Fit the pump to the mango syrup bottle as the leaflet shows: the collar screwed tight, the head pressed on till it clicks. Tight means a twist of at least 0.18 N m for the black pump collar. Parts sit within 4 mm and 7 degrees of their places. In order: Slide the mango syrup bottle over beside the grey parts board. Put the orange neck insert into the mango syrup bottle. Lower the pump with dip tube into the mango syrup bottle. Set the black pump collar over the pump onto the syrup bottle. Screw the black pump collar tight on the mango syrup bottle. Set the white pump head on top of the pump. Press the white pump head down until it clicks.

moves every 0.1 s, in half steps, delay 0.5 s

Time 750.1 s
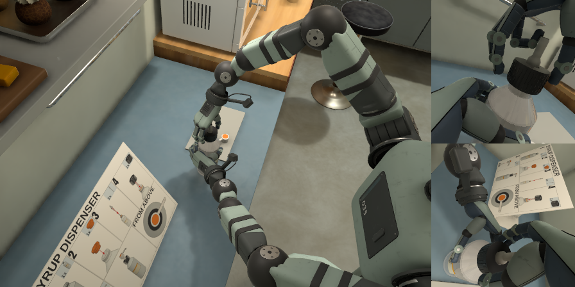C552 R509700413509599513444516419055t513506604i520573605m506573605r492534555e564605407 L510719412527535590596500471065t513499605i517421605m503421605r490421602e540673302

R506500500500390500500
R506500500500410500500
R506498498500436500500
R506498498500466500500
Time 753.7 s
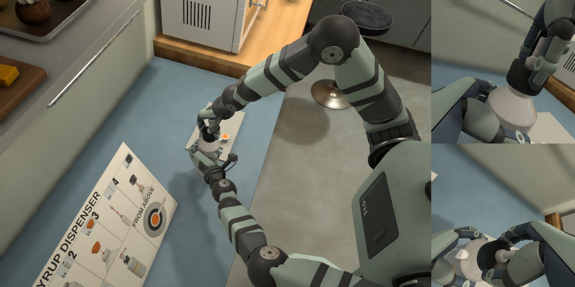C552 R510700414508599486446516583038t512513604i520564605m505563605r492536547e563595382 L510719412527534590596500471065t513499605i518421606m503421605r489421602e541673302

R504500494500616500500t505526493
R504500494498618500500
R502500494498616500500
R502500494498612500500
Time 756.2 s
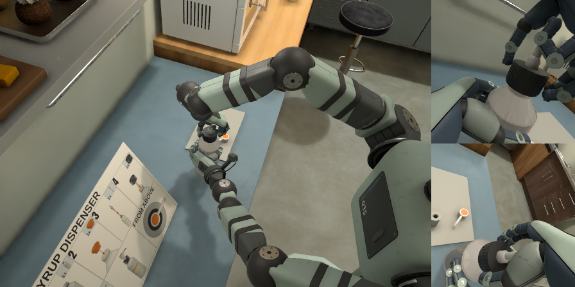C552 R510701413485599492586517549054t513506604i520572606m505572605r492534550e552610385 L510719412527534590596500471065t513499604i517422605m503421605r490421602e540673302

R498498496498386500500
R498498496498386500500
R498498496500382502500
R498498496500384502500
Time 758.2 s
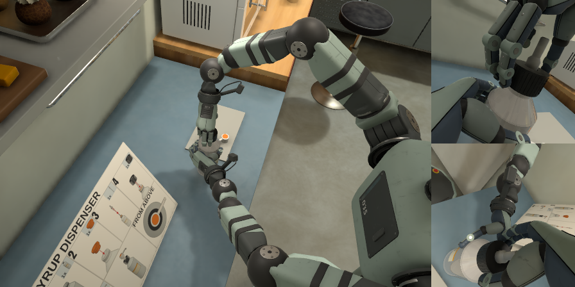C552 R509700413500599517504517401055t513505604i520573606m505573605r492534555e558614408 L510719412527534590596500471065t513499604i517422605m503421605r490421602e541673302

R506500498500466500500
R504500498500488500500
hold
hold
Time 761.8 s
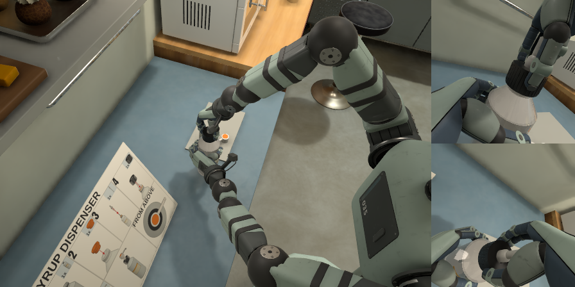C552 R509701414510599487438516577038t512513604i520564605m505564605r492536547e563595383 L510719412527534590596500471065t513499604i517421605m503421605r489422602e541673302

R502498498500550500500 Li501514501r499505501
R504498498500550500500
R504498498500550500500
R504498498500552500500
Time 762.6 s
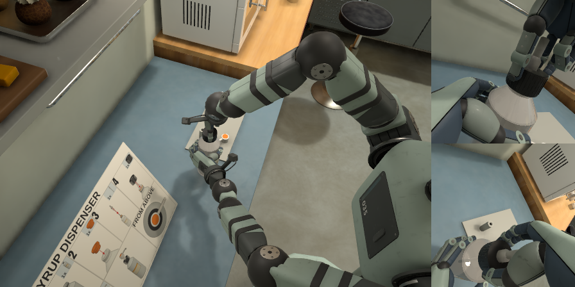C552 R510701414499599484506516598038t512514604i521564605m505565605r492536547e558600379 L510719412527535590596500471065t513499604i518422606m503421605r489422602e541673302

R504498496500550500500t506523494m499488497
R504498496500548500500
R504498496500538500500t509523495
R504498496500526500500 Lt502473499i499512500r500504500
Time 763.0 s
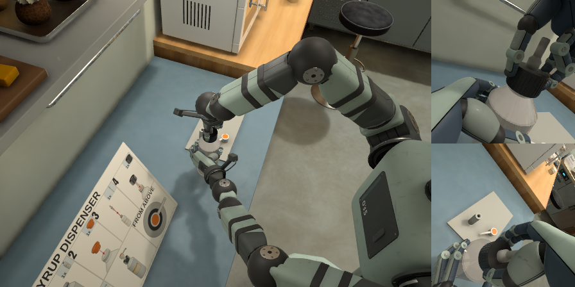C552 R510701414493599485542516589038t510514604i521564605m505565605r492536547e555604381 L510719412528534590596500471065t513499604i518422606m503421605r489422602e541673302

R502498498500492500500t512523495m499487497 L502498498500500500500
hold
Rt513524494i497490498
hold
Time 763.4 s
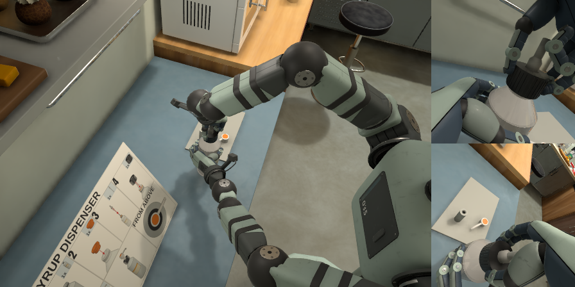C552 R510701414488599489570516570038t507514604i521564605m506566605r492536547e553608383 L510718412528534590595500470065t511500604i519422606m504422605r489422602e541673302

hold
R502498498500496500500t507515497i498494499m500493498 Lt502484501i499508501m500504500r500503500
R502498498500490500500t501503500i500499500m500499500 Lt500497500i500501500m500501500r500501500
R502498498500486500500t500499500i500501500m500501500 Lt500501500i500499500m500499500r500499500
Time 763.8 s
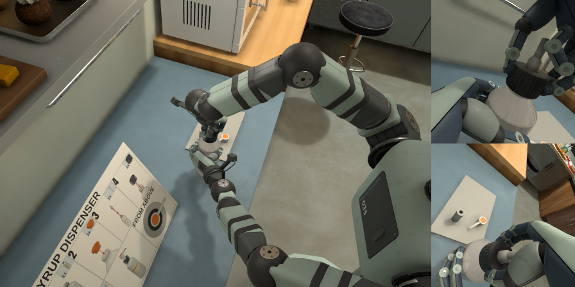C552 R510701414489599489568516571038t509514604i521564605m505565605r492536547e553608383 L510718412529535589595500469065t512500604i518422606m503421605r489421602e541673302

R502498498500488500500
R502498500500490500500t501500500i500501500m500501500 Li500499500m500499500r500499500
R502494500500488500500t501500500i500501500m500501500 L502496494t500500501i500499500m500499500r500498500
R502476498500476500500t500497500i500504500m500504500 L496490478t500503500i500496500m500496500r500496500
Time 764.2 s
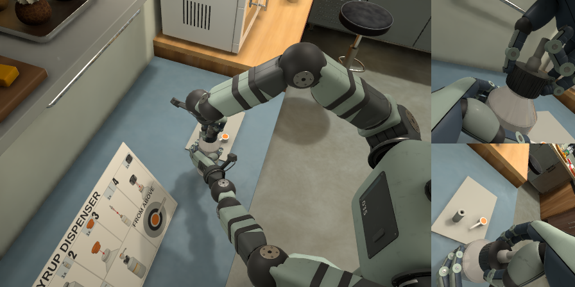C552 R510701414489599489565516574039t510513604i521565605m505565605r492536547e553608382 L510718412529535589595500469067t512500604i518421606m503421606r489421602e541673302

R502452498500458500500t501492500i500507500m500507500r500499503 L488480456t500508499i500492499m500493500r500492500
R502426498502436500500t502493500i499506500r500498505 L481470432t500506499i500494499
R502408498504418500500t502497500m500502500r500498506 L475462418
R504400502504410500500r500499505 L467450418t501500500
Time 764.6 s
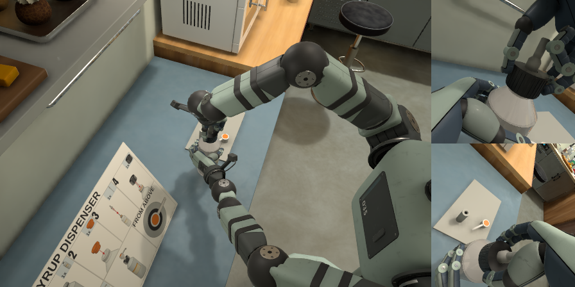C552 R510701414490599487558516580043t510511604i521566605m505567605r492536547e554606382 L510718412528534589595500470070t512502605i518419605m503419605r489420602e540673302

R508404510502406500500t501501500 L461440426
R520428532502404500500t501501500r500500502 L457428444
R531456552502406502500 L452418460500500500500
R541478570502406502500 L450414472
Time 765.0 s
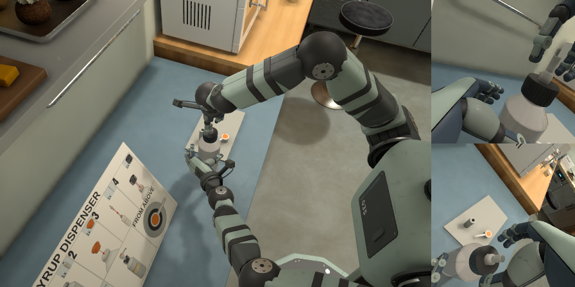C552 R510687414496599486520514597056t511504604i521572605m505573605r492534552e563595377 L506713400528534590596500470080t512509604i518412605m503413606r489412602e533666290

R545492578502404502500 L448412473500498500500
R543510572502404504500 L448412473e496456480
R539526562502406504500 L448412471e500458480
R532544548502406504500 L452418474500498500500e502460486
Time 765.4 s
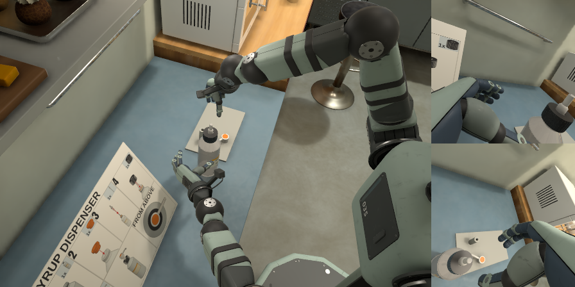C552 R513672420505599489454512588055t512505604i520573605m505573605r492534555e580582380 L496699387528534590596500471080t513508604i518412604m503412606r489412602e529654277

R524556536502404506500 L460430478
R518570526502404506500 L470446482
R514580518500404504500 L480466486
R510588510500404504500 L490482492
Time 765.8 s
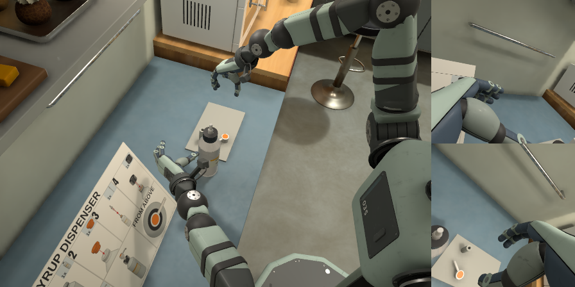C552 R522674436508600495408509538055t512505604i520573605m505573605r492534555e593581402 L485680382527534590596500472080t513509604i518412604m503412606r489412602e528644272

R508596504498404504500
R504600500498404504500
R502602498498406504500
R502600498496408504500
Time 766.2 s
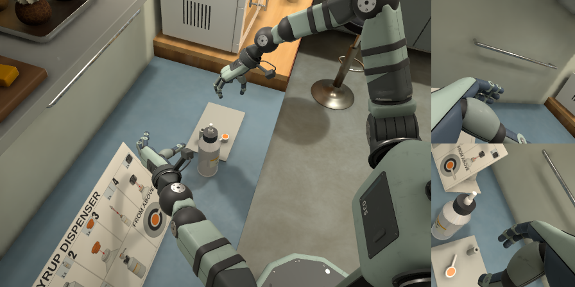C552 R526688443506600501404506472055t512505604i520573605m505573605r492534555e592594422 L478669378526534590596499472080t513509604i518412604m503412606r489412602e529638270

R504598498496410504500
R506594500498414502500
R506588500498420502500
R506566500498440500500
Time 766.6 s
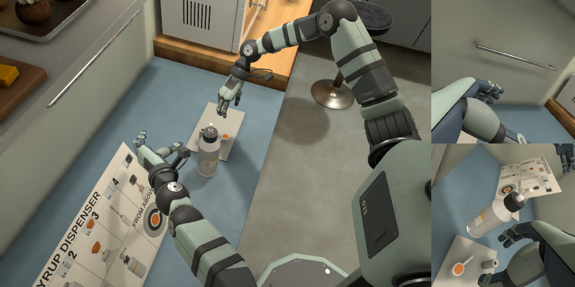C552 R526709444502600503445503416055t512505604i520573605m505573605r492534555e580617433 L477668378526534590596499473080t513509604i518412604m503412606r489412602e529637270

R506544498498460500500
R504520496500480500500 L504496496
hold
hold
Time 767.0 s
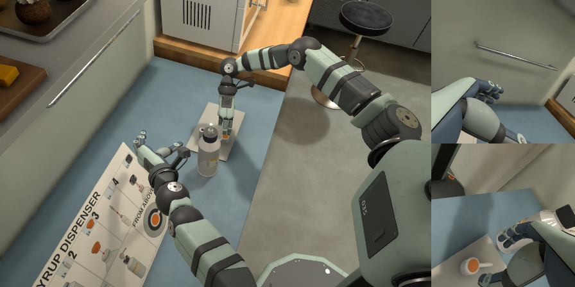C552 R526729444500600501505501400055t512505604i520573605m505573605r492534555e571646435 L477668378526534590596499473080t513509604i518412604m503412606r489412602e529637270

hold
R502498496500500500500
hold
hold
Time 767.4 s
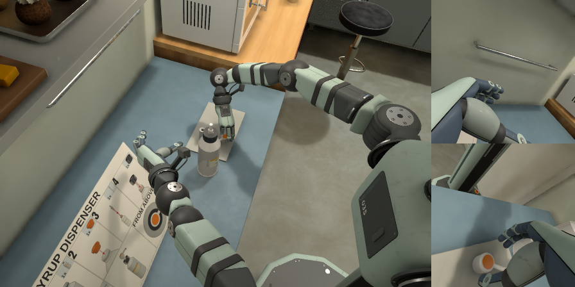C552 R527735444500600500524500403055t512505604i520573605m505573605r492534555e570657433 L478668378526534590596500472080t513509604i518412604m503412606r489412602e529637270

L504500498
hold
hold
hold
R502506496t500504500i500496500m500497500
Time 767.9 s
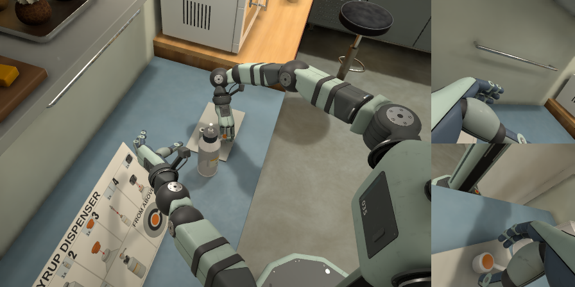C552 R526736444500600500523500403055t512505604i520573605m505573605r492534555e569657433 L478668378526534590596499472080t513509604i518412604m503412606r489412602e529637270

R502516496t500506500i500494500m500495500
R504522496t500506500i500494500m500495500
R504522498t500505500i500495500m500495500
R504520498500502500500t500504500i500495500m500495500
R502516498t500504500i500495500m500495500
R502508496t500504500i500496500m500495500
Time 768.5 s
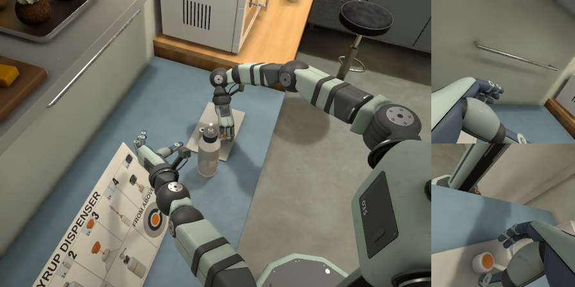C552 R526737444500600500523500403051t513507604i520571605m505571605r492534555e569659432 L478669378526534590596500472080t513509604i518412604m503412606r489412602e529637270

Rt500504500i500496500m500495500
Rt500504500i500496500m500495500
Rt500504500i500496500m500495500
Rt500504500i500496500m500495500
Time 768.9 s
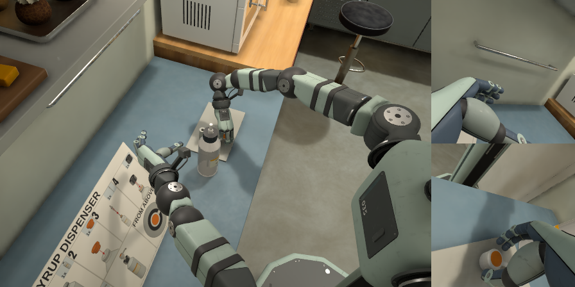C552 R526742444500600499523499403038t513513604i520564605m505564605r492534555e569664431 L478669378526534590596499472080t513509604i518412604m503412606r489412602e529637270

Rt500504500i500496500m500495500
Rt500499500i500496500m501500500
Ri500495500
Rt501511498i499497499m500494498
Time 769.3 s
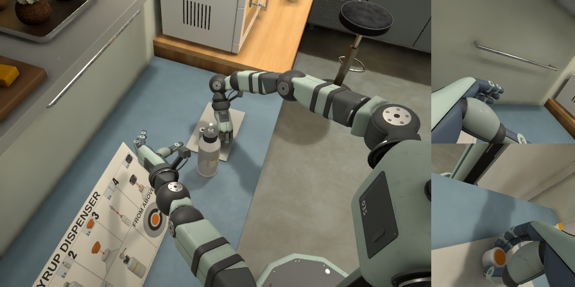C552 R526743444500600499523499403028t513518604i520558605m505558605r492534555e569664431 L478669378526534590596500472080t513509604i518412604m503412606r489412602e529637270

Rt502522494i498494498m499489496r500500498
Rt502522494
R504494496502504500500i499492497r500500497
R502474494502520500500i499491497m500489496
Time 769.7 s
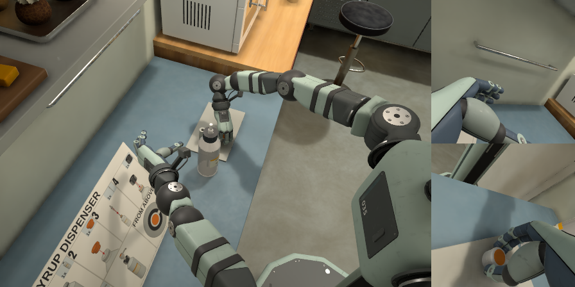C552 R526743444500600499523499403025t513518605i521555605m505556606r492534555e569664431 L478669378526534590596500472080t513509604i518412604m503412606r489412602e529637270

R498452490502540500500t501520494r500500498
R494428480500560502500r500500498
R490414470500574500500t501522493m500488495r500500498
R486402466498586500500t501523493i498490497r500500498
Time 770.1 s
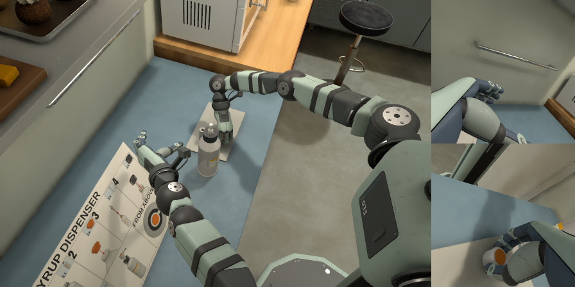C552 R526743444500600499522499403021t513521604i520554605m505555605r492534553e569663431 L478669378526534590596499472080t513509604i518412604m503412606r489412602e529637270

R484398464500592500500t502525491i498489496m499486494r500501498
R484396464500596500500t502527490i498488496r500501498e528354464
R486396464500596500500
R484396464500596500500r500501499
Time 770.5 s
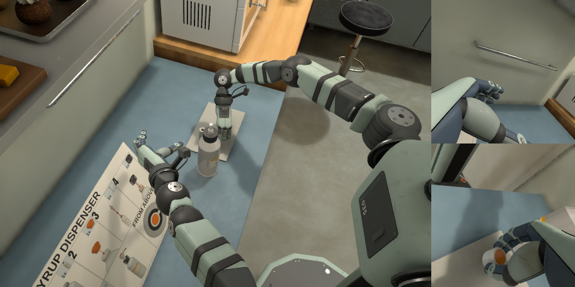C552 R525732442500600500490500401021t513521604i520554605m505555606r492534551e571642435 L478669378526534590596499472080t513509604i518412604m503412606r489412602e529637270

R484396464500596498500
R484400464500594498500
R482404462500596500500
R480412460500596500500
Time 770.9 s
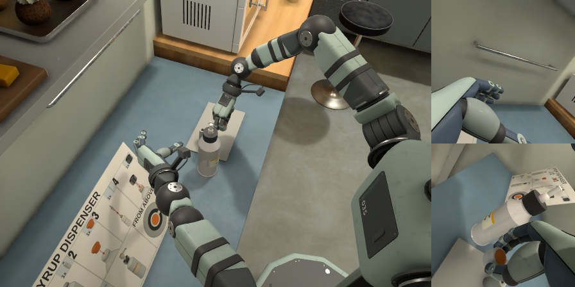C552 R521712435500600500430500428021t513521604i520554605m505555605r492535548e577611428 L478668378526534590596499472080t513509604i518412604m503412606r489412602e529637270

R476424456500596500500
R472456450502592498500
R471492446502584500500
R478516458500566500500t501526491r500501499
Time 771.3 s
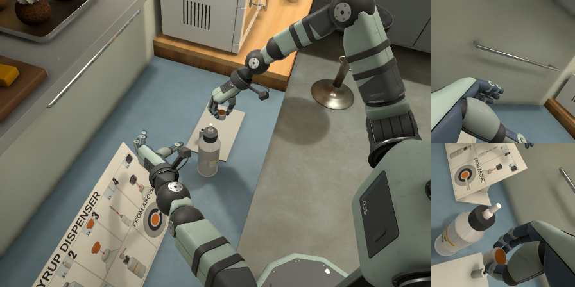C552 R518691428500600500401500490021t513521604i520554605m505555605r492536547e585588410 L478669378526534590596500472080t513509604i518412604m503412606r489412602e529637270

R488524476500546500500
R498518492500524500500
R502506498500508502500
hold
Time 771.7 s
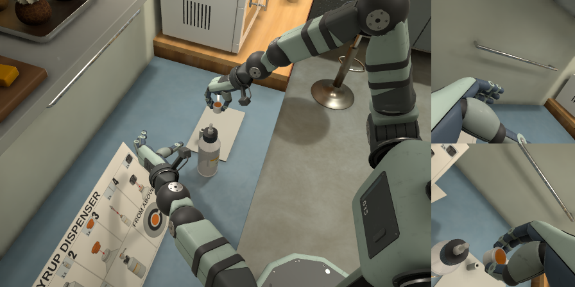C552 R512678419500600500416500554021t513521604i520554605m505555605r492536547e580582383 L478668378526534590596500472080t513509604i518412604m503412606r489412602e529637271

hold
hold
hold
hold
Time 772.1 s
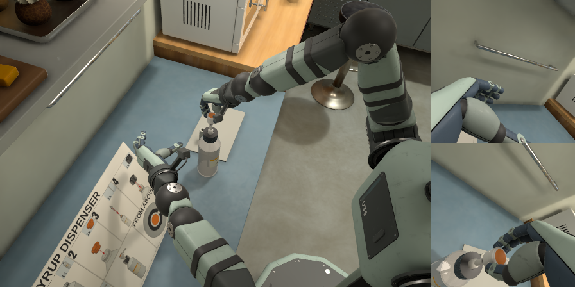C552 R510682414500600500434500575021t512521604i520554605m505555606r492537547e575585376 L477669378526534590596499472080t513509604i518412604m503412606r489412602e529637271

R500500502
hold
hold
hold
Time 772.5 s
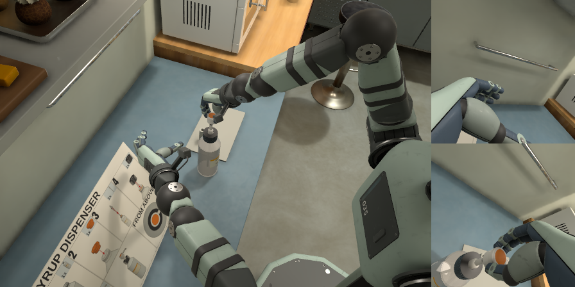C552 R510682414500600500434500575021t512521604i520554605m505555606r492537547e575585376 L478668378526534590596500472080t513509604i518412604m503412606r489412602e529637271

R504502492504500500500
R504506488506500500500
R502512488
R502516494
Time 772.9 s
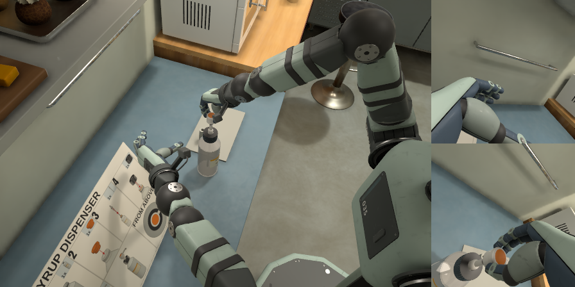C552 R509682414500600500434500575021t512521604i520554605m505555606r492537547e574585376 L478669378526534590596500472080t513509604i518412604m503412606r489412602e529637271

R502518498
R502518500
R504518498
R504520498500500500500
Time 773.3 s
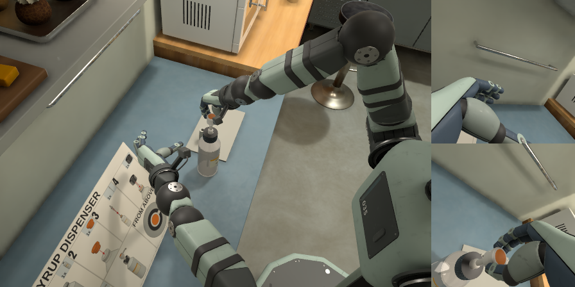C552 R509683413500600503434498575021t512521604i520554605m505555606r492537547e573586374 L478668378526534590596500472080t513509604i518412604m503412606r489412602e529637271

hold
hold
hold
R504510500t501514496i499494498m500493497
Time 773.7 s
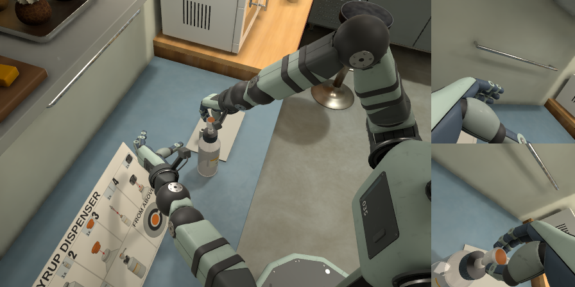C552 R509686413499600503434497575020t512521604i520554605m505555605r492537547e571587374 L478668378526534590596500472080t513509604i518412604m503412606r489412602e529637271

R504506500t500501500i500500501m500499500
R504504500t500499500i500501500m500501500
R504502500
R504498498t500500499i500501500m500501500
R504490498t500499500i500501500m500501500
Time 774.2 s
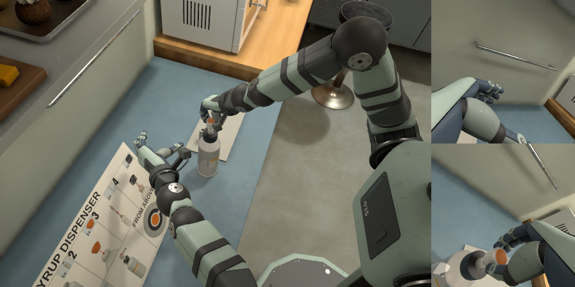C552 R509687413499600503434496575021t512521604i520554605m505555605r492537547e571587374 L478668378526534590596500472080t513509604i518412604m503412606r489412602e529637271

R502474500496500500500t500496500i500505500m500505500
R498460504494500500500t501493500i500510499m500510499r500499504
R492464516t501493500i500511500m500510500
R484478526498500500500r500499504
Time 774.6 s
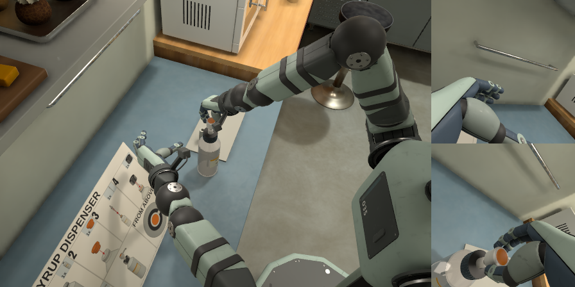C552 R509687413499600503434497575025t512519604i520555605m505557605r492537547e571587374 L478669378526534590596499472080t513509604i518412604m503412606r489412602e529637271

R482494528m501502500r500499504
R484504524r500499504
R492512514r500499504
R498514504
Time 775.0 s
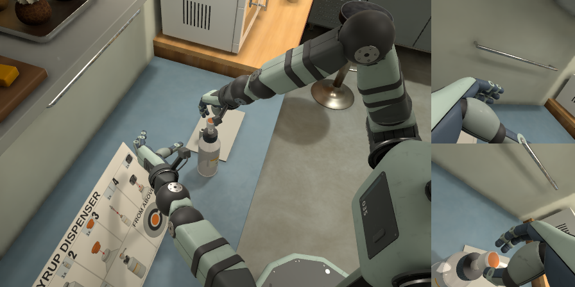C552 R509681414499600500434499575040t512513604i520565605m505566605r492536549e575585376 L478668378526534590596500472080t513509604i518412604m503412606r489412602e529637270

R502518498
R504522498
R504532498
R502538498t500501501
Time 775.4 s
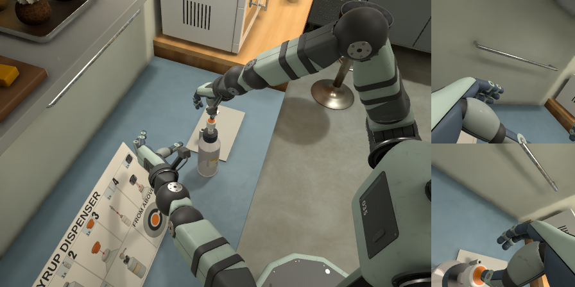C552 R505682419500600500434500575044t513511604i520568605m506568605r492534554e572587380 L478669378526534590596499472080t513509604i518412604m503412606r489412602e529637271

R502538500
R504530500
Rt502502501
Rt502503501
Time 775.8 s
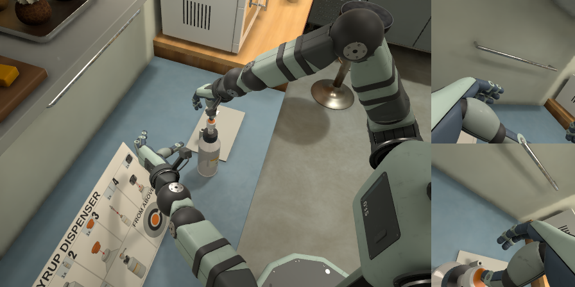C552 R505683419499600500434499575045t512510604i520568605m506568605r492534555e571588381 L478668377526534590596500472080t513509604i518412604m503412606r489412602e529637271

hold
Rt503503501
R506526498t503501501i500502500m500503500
R506508498t503497501i500506500m500506500
